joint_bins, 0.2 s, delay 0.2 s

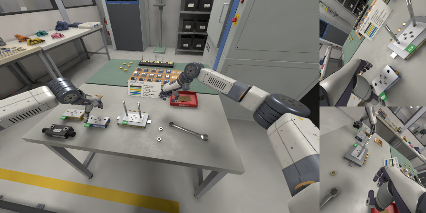R joints 80 30 -78 73 98 -62 -32, 645 -76 94, 0 0 -100, 35 94 0, 16, tips 17 26 106, 17 69 107, 6 44 74, -10 40 66, -21 39 60. L joints 83 63 -87 105 61 -67 27, 579 322 84, -4 25 -97, -96 27 11, 96, tips 15 12 123, 21 -106 124, 4 -106 125, -13 -103 122, -28 -100 105. Torso joints 556. Base. Head -2 43. Camera 133 -4 533, 73 -3 -68, -4 -100 0

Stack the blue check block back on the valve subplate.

128 128 128 128 128 128 128 41 128 128 128 128 128 128 128 128 128 128 128 128 128 128 128 128 128 128 128 128 128 128 200 128 117 129 128 140 130 128 137 128 128 137 128 128 134 131 128 128 128 128 128 128
